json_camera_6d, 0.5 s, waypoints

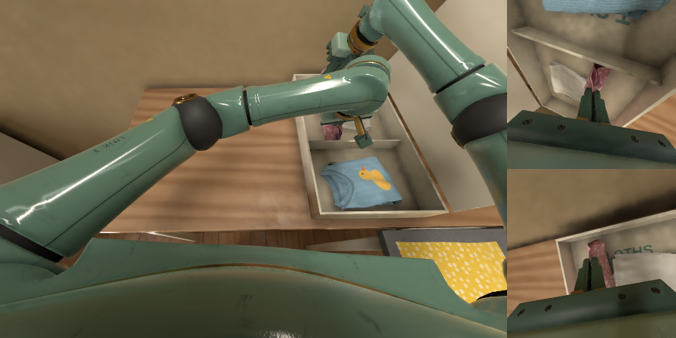R 238 -304 545, -21 12 97, 98 5 20, 3. L 244 -138 487, 29 1 96, -95 8 29, 3. Base. Head 3 64. Camera 460, 0 -44 -90
{"right": {"position": [0.238, -0.304, 0.545], "rotation": [0.022, -0.992, 0.123, 0.978, 0.047, 0.201], "gripper": 0.003}, "left": {"position": [0.244, -0.138, 0.487], "rotation": [0.079, 0.996, -0.031, -0.953, 0.084, 0.291], "gripper": 0.003}, "base": [0.000, 0.000, 0.000], "head": [0.057, 1.109]}

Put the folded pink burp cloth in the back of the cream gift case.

{"right": {"position": [0.204, -0.289, 0.573], "rotation": [0.007, -0.993, 0.114, 0.987, 0.025, 0.159], "gripper": 0.000}, "left": {"position": [0.218, -0.126, 0.510], "rotation": [0.083, 0.996, -0.033, -0.957, 0.089, 0.278], "gripper": 0.000}, "base": [0.000, 0.000, 0.000], "head": [0.057, 1.109]}
